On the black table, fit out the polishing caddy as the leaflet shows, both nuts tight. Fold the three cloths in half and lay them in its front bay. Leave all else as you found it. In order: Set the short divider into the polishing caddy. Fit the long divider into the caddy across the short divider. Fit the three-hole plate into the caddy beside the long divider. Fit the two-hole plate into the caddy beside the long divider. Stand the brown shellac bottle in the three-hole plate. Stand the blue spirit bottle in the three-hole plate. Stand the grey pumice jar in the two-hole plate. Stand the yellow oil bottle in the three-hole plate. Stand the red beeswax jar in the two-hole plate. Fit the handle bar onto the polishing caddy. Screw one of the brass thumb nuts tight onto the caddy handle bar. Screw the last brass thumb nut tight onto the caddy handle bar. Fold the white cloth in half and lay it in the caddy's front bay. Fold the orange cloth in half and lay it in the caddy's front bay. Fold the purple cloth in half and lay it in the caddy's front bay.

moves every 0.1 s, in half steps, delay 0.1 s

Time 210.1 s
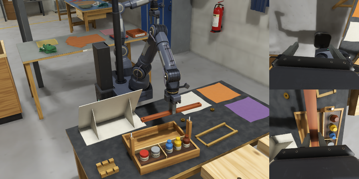C529 R545714564501600500537500407027e536615629 L541649808500600500539500408110e468607787

R439494429
R443496431
R456500445e517536458
R467504459
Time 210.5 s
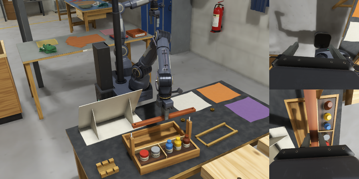C529 R535713550501600500536500407027e538621621 L541649808500600500539500408110e468607787

R484506477
R490506487
R497506495
R499502498
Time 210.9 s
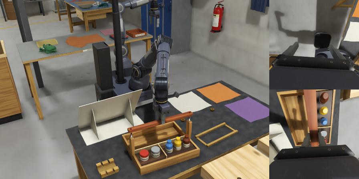C529 R530714544501600500536500407027e540626616 L541649808500600500539500408110e468607787

hold
R498498501
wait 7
R499498503
R501500502
R501502502
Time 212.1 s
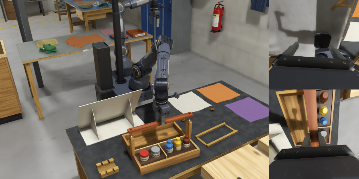C529 R531715544501600500536500407027e540626616 L541649808500600500539500408110e468607787

R500504500
R498506501
R498506501
R498506501
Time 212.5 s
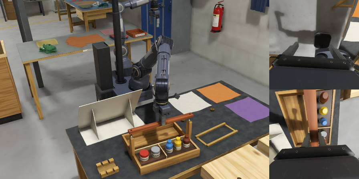C529 R531716544501600500536500407027e541627615 L541649808500600500539500408110e468607787

R498508501
R497510502
R497510502
R498510501
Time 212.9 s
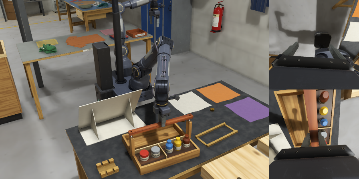C529 R531718544501600500536500407027e541628614 L541649808500600500539500408110e468607787

R498510501
R498508501
R498508501
R498510501
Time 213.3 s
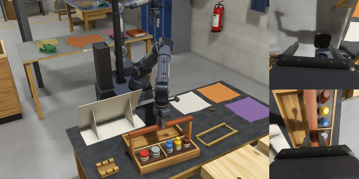C529 R531721544501600500536500407027e541629614 L541649808500600500539500408110e468607787

R498510501
R498510501
R497508502
R497506502
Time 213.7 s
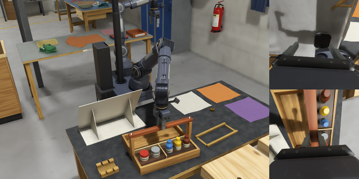C529 R531723544500600500536500407027e542629613 L541649808500600500539500408110e468607787

R498498501
hold
R498498501
hold
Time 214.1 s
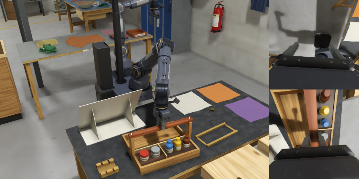C529 R531723544500600500536500407027e542629613 L541649808500600500539500408110e468607787

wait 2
R498498501500502500519
hold
R498498501500500500500
hold
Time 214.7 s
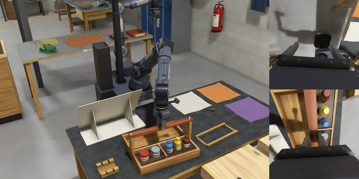C529 R531723544500600500535500406041e542630613 L541649808500600500539500408110e468607787

hold
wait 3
R498492501
R498484501
R498472504
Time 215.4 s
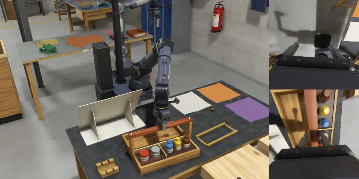C529 R531722544500600500535500406046e542629613 L541649808500600500539500408110e468607787

R500464507
R504458519
R510464533
R518478557
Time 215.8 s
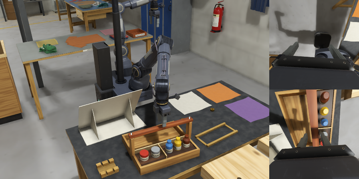C529 R532715546500600500535499406046e540624618 L541649808500600500539500408110e468607787

R526492575
R530502587
R531508588
R534516580
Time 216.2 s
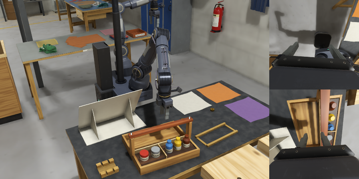C529 R537714559500600499535499406046e536616628 L541649808500600500539500408110e468607787

R538526575
R540534572
R544540570
R544542570
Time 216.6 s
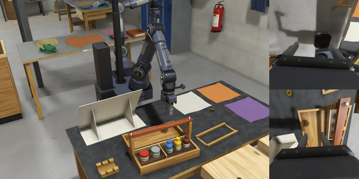C529 R546720578500600499535499406046e530611635 L541649808500600500539500408110e468607787

R543542568
R544542567
R544544567
R543542568
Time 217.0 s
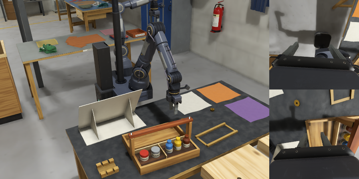C529 R555729590500600499535499406046e531611636 L541649808500600500539500408110e468607787

R543542568
R544542570
R543542568
R542542563502500499500e556520516
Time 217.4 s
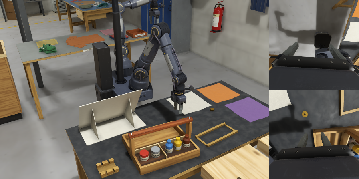C529 R566739606500600499535500406046e541614638 L541649808500600500539500408110e468607787

R538544561e559524516
R529548545
R519548528
R513546513
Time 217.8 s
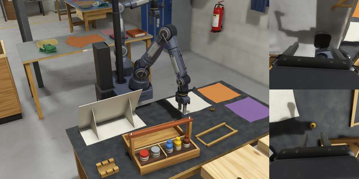C529 R573749617500600500535500406046e553619639 L542649809500600500539500408110e468607787

R508544505
R503536501
R500528500
R500518500
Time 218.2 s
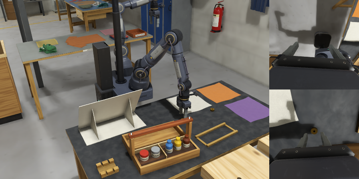C529 R575757618500600500535500406046e558624637 L541649808500600500539500408110e468607787

R500510500
hold
hold
hold
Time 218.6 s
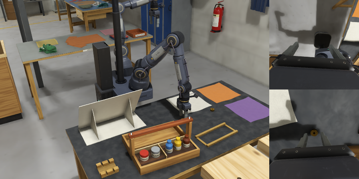C529 R575760618500600500535500406046e560626636 L541649808500600500539500408110e468607787

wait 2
R498504501500502500497
R498510501500506500497
R499520498500510500500
R499524498500512500500
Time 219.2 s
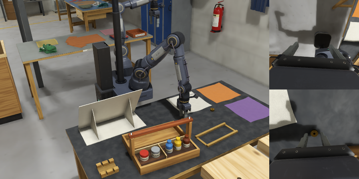C529 R575762619500600500533500405043e560627635 L541649809500600500539500408110e468607787

R497520499500510500500
R498514501500508500500
hold
hold
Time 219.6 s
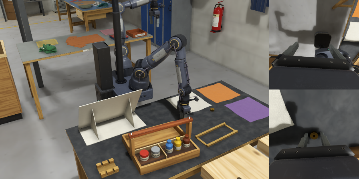C529 R576766618500600500526500403043e563631634 L541649808500600500539500408110e468607787

R497500499
hold
hold
hold
R498498501500500500495
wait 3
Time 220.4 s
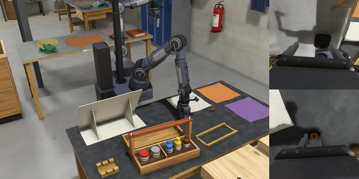C529 R576766618500600500526500403043e564631634 L541649808500600500539500408110e468607787

R497498499499500498495
hold
R498498501500500500495
hold
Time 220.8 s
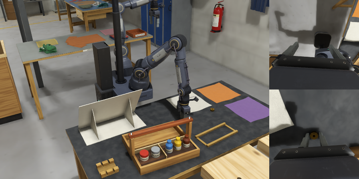C529 R575766618500600500526500403033e563631633 L541649808500600500539500408110e468607787

R500500500500500500495
hold
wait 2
R497492499
R497484499
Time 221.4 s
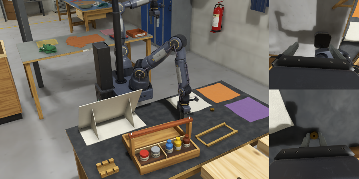C529 R576766618500600500526500403029e563631634 L541649808500600500539500408110e468607787

R497470499
R497456499
R493444497
R487436489
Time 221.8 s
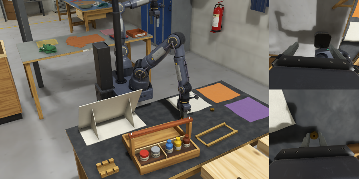C529 R575760618500600500526500403029e560627636 L542649808500600500539500408110e468607787

R469442474
R452450459
R441458447500498500500
R434462444
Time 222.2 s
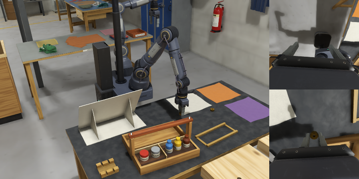C529 R568747612500600500526500404029e546616637 L541649808500600500539500408110e468607787

R431466443
R432466440
R432464440500498500500
R433464442
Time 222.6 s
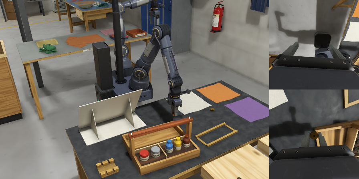C529 R554740600500600500527500404029e535613634 L541649808500600500539500408110e468607787

R432466440498498501500
R432466440498498501500
R433466442
R432464440500498500500
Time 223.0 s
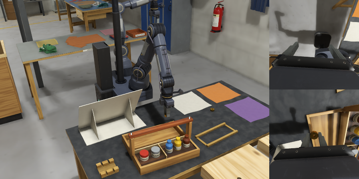C529 R542734589500600500529500404029e531611633 L541649808500600500539500408110e468607787

R432464440
R432466440
R433466442500498500500
R433466442
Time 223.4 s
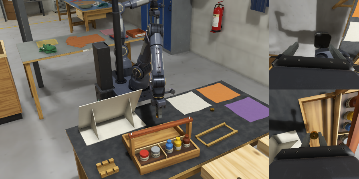C529 R526726575500600500530500404029e529613630 L541649808500600500539500408110e468607787

R431464443
R433466442
R432466440498498501500
R433466442
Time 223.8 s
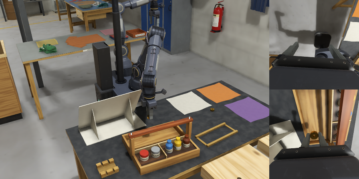C529 R512718563500600500530500405029e531617624 L541649808500600500539500408110e468607787

R434468439500498500500e506534452
R437472437500498500500e504542444
R445480430
R453488425500498500500
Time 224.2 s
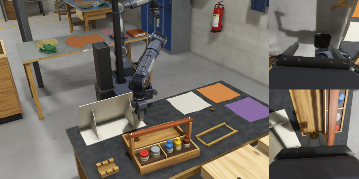C529 R500713551500600500532500405029e531622615 L541649808500600500539500408110e468607787

R458496421500496500500
R461500423
R469504437497498499500
R479508457
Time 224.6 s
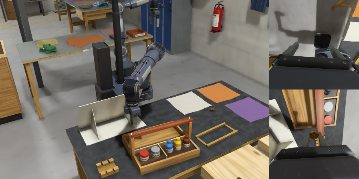C529 R491711535500600501534501406029e527634601 L541649808500600500539500408110e468607787

R488510477
R494508490
R498506497
R499504498
